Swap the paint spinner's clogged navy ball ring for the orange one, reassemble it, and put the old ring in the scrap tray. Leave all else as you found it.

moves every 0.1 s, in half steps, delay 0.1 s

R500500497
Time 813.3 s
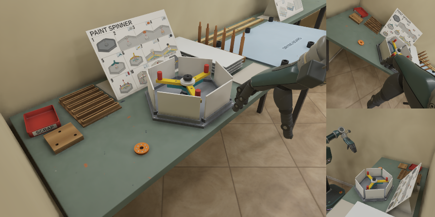C538 R548578340499600500438499579096t515488623i521606624m504606625r487607622l472604602e636555352

hold
Ri501500500r500489501l500498501
Ri502500500m501500500r500458494l502476507
Rm502500500r502437467l506446496
Rm502500500r503451448l507440468
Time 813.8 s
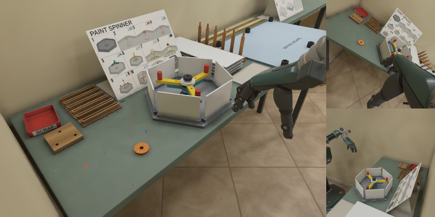C538 R548578340499600500438499579096t515488623i523605624m505606625r487574619l473587608e636555352

Ri501500500l505464455
Rl501491466
Rl500501485
Rr500501495
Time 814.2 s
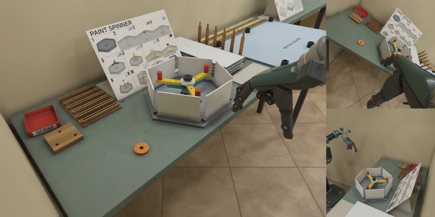C538 R548578340499600500438499579096t515488623i524605624m506606625r490539571l479538563e636555352

Rl500500497
hold
hold
Re498496504
hold
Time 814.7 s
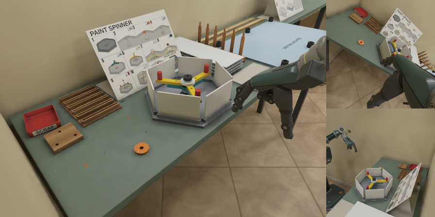C538 R548578340499600500438499579096t515488623i524605624m506606625r490540566l478539559e636555352

Re500490506
R500502497e501490507
Re500486508
Re500488508
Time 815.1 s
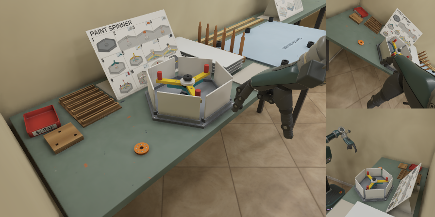C538 R548578340499600500438499579096t515488623i524605624m506606625r490540566l478539559e637553353

Re500486508
Re500486508
Re498484510
Re498482510
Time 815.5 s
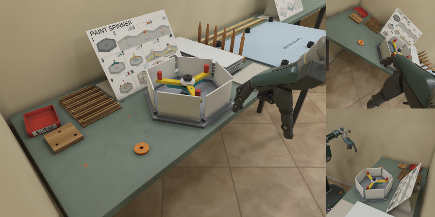C538 R548578340499600500438499579096t515488623i524605624m506606625r490540566l478539559e637550355

Re500480511
Re500478511
Re500478511
Re498478513
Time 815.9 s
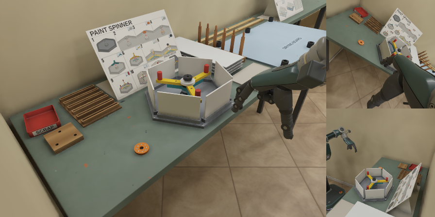C538 R548578340499600500438499579096t515488623i524605624m506606625r490540566l478539559e637545357

Re498476513
Re497474511
Re497474511
Re497474511
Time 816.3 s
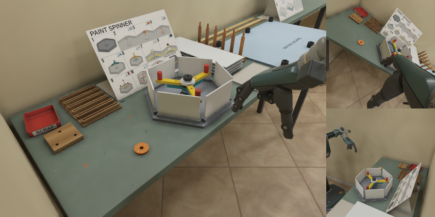C538 R548578340499600500438499579096t515488623i524605624m506606625r490540566l478539559e637540359

Re497474511
Re495474510
Re495474510
Re495474510
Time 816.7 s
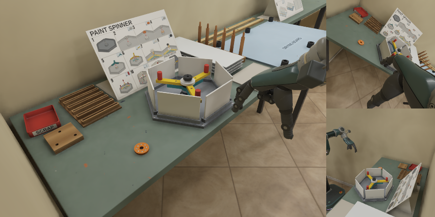C538 R548578340499600500438499579096t515488623i524605624m506606625r490540566l478539559e636534361

Re495476510
R500500497e495478510
Re494478508
Re494476508
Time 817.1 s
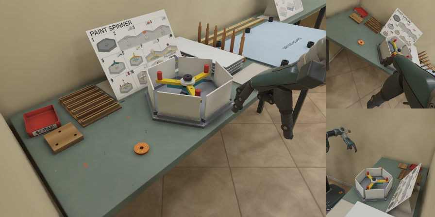C538 R548578340499600500438499579096t515488623i524605624m506606625r490540566l478539559e635529363

Re494476508
Re493476507
Re493478507
Re493478507
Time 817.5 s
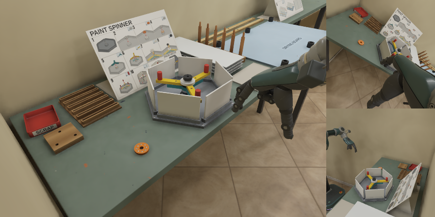C538 R548578340499600500438499579096t515488623i524605624m506606625r490540566l478539559e634524364

Re493478507
Re493478507
Re491478505
R502498496e491478505
